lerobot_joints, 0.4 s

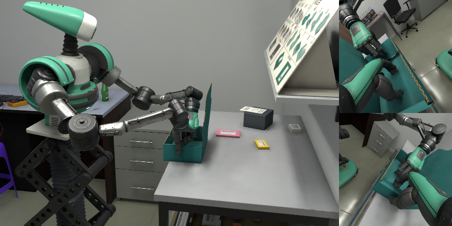R joints 66 36 -58 82 94 -77 -57, 522 -87 47, 1 0 -100, -6 100 0, 35, tips 15 29 125, 24 79 126, 7 79 125, -10 40 66, -22 39 60. L joints 50 22 -37 83 73 -86 -51, 512 54 18, -3 -1 -100, -3 100 -1, 52, tips 15 -14 124, 24 -80 125, 6 -81 125, -10 -40 66, -21 -39 60. Torso joints 257. Base. Camera 824 -1422 636, -24 92 -30, 97 25 -1
{"right_j1.pos": 66.4, "right_j2.pos": 35.5, "right_j3.pos": -58.1, "right_j4.pos": 82.4, "right_j5.pos": 94.3, "right_j6.pos": -77.1, "right_j7.pos": -56.6, "right_grip.pos": 36, "right_thumb_x.pos": 15.5, "right_thumb_y.pos": 29.4, "right_thumb_z.pos": 124.6, "right_index_x.pos": 23.8, "right_index_y.pos": 78.8, "right_index_z.pos": 126.0, "right_middle_x.pos": 6.6, "right_middle_y.pos": 79.4, "right_middle_z.pos": 125.3, "right_ring_x.pos": -10.0, "right_ring_y.pos": 40.5, "right_ring_z.pos": 66.5, "right_little_x.pos": -21.6, "right_little_y.pos": 38.8, "right_little_z.pos": 60.0, "left_j1.pos": 50.0, "left_j2.pos": 22.0, "left_j3.pos": -37.0, "left_j4.pos": 83.1, "left_j5.pos": 72.7, "left_j6.pos": -86.5, "left_j7.pos": -51.1, "left_grip.pos": 54, "left_thumb_x.pos": 15.0, "left_thumb_y.pos": -13.6, "left_thumb_z.pos": 124.0, "left_index_x.pos": 23.7, "left_index_y.pos": -80.1, "left_index_z.pos": 125.4, "left_middle_x.pos": 6.2, "left_middle_y.pos": -80.8, "left_middle_z.pos": 125.2, "left_ring_x.pos": -10.1, "left_ring_y.pos": -40.3, "left_ring_z.pos": 65.9, "left_little_x.pos": -21.2, "left_little_y.pos": -39.0, "left_little_z.pos": 59.7, "t1.pos": 256.9, "forward.pos": 0.0, "left.pos": 0.0, "turn_left.pos": 0.0}

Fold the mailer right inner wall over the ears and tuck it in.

{"right_j1.pos": 66.1, "right_j2.pos": 35.8, "right_j3.pos": -57.9, "right_j4.pos": 81.8, "right_j5.pos": 94.4, "right_j6.pos": -77.2, "right_j7.pos": -57.4, "right_grip.pos": 15, "right_thumb_x.pos": 15.4, "right_thumb_y.pos": 35.2, "right_thumb_z.pos": 122.7, "right_index_x.pos": 23.8, "right_index_y.pos": 73.3, "right_index_z.pos": 124.9, "right_middle_x.pos": 6.6, "right_middle_y.pos": 75.4, "right_middle_z.pos": 124.3, "right_ring_x.pos": -10.0, "right_ring_y.pos": 40.5, "right_ring_z.pos": 63.9, "right_little_x.pos": -20.6, "right_little_y.pos": 39.3, "right_little_z.pos": 58.5, "left_j1.pos": 50.2, "left_j2.pos": 21.6, "left_j3.pos": -37.7, "left_j4.pos": 82.2, "left_j5.pos": 72.2, "left_j6.pos": -86.8, "left_j7.pos": -51.1, "left_grip.pos": 57, "left_thumb_x.pos": 14.9, "left_thumb_y.pos": -13.5, "left_thumb_z.pos": 124.0, "left_index_x.pos": 23.7, "left_index_y.pos": -79.7, "left_index_z.pos": 125.1, "left_middle_x.pos": 7.2, "left_middle_y.pos": -86.3, "left_middle_z.pos": 127.2, "left_ring_x.pos": -10.1, "left_ring_y.pos": -40.3, "left_ring_z.pos": 65.9, "left_little_x.pos": -20.8, "left_little_y.pos": -39.1, "left_little_z.pos": 59.8, "t1.pos": 256.5, "forward.pos": 0.0, "left.pos": -0.1, "turn_left.pos": 0.0}
